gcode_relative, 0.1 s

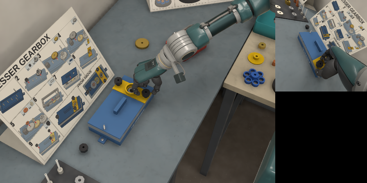R 513 -168 77, 0 0 -100, 83 56 0, 23, tips 15 20 124, 15 73 125, 7 44 74, -10 40 66, -21 39 60. Base. Camera 171 486 1043, 30 -53 -79, -87 -50 0

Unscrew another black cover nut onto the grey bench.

G91 G1 X0.2 Y-0.6 Z0.3 A-0.2 B0.0 C-8.4 S22.8
